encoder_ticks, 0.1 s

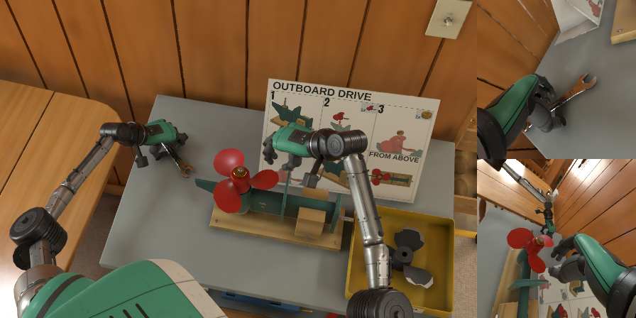R joints 86 21 -54 70 96 -78 -38, 585 5 270, 2 17 -99, 15 97 17, 18, tips 15 30 124, 24 63 125, 6 63 125, -10 40 67, -22 39 59. L joints 53 46 -42 60 89 -49 -45, 644 343 2, 12 -9 -99, -82 56 -14, 15, tips 18 -26 106, 17 -68 108, 7 -43 74, -10 -40 66, -22 -39 60. Torso joints 226. Base. Camera -72 -208 1417, 47 22 -86, 42 -91 -1
3024,2290,1439,2844,3142,1160,1613,18,15,30,124,24,63,125,6,63,125,-10,40,67,-22,39,59,2646,2576,1575,2736,3061,1495,1540,15,18,-26,106,17,-68,108,7,-43,74,-10,-40,66,-22,-39,60,226,0,0,2048

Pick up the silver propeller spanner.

3025,2290,1438,2844,3141,1160,1614,19,19,32,124,25,68,126,6,63,125,-10,40,67,-21,39,59,2646,2575,1575,2736,3061,1495,1540,15,18,-26,107,18,-68,108,7,-43,74,-10,-40,66,-22,-39,59,226,0,0,2048
